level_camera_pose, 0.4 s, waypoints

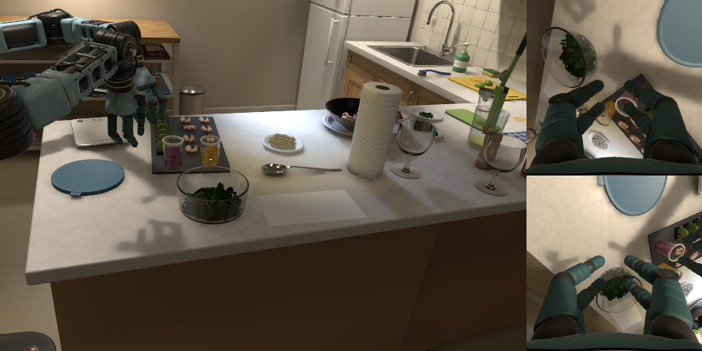R -273 453 988, 3 97 26, 11 -26 96, 25, tips 19 -20 131, 19 21 132, -19 21 132, -19 -21 132. L -261 476 1159, 34 92 -21, -78 40 48, 26, tips 19 21 131, 19 -22 131, -19 -22 131, -19 22 131. Base. Camera 1570, 4 47 88, 100 -9 0
R432613497503597526511474596025t500500500i500500500m500500500r500500500 L435619540534592479422540548026t500500500i500500500m500500500r500500500 B500500500

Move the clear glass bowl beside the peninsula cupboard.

R444617493509593535522464591021t500502500i500497500m500498500r500503500 L443622532538589476424545547012t500493497i500512496m500512496r500488496
